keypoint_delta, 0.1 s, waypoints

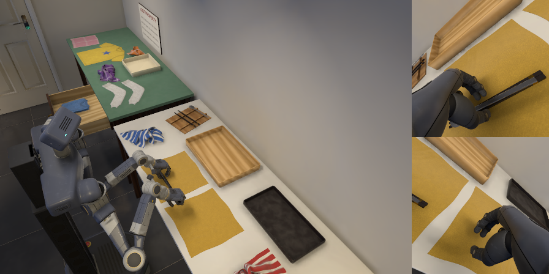R -152 1266 916, 0 100 0, 87 0 50, 24, tips 15 28 124, 24 66 126, 7 66 125, -10 40 66, -21 39 59. L -249 1335 1164, 0 100 0, -82 0 -57, 24, tips 15 -27 125, 23 -66 126, 6 -66 126, -10 -40 65, -21 -39 59. Base. Camera 2159, 0 66 75, 100 0 0

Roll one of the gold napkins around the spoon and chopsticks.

R500500501496500496503500501t500500500i500500500m500500500r500500499l499500500 L498492500496499498504499502t500500500i500500500m500500500r500500500l500500500 B500500500
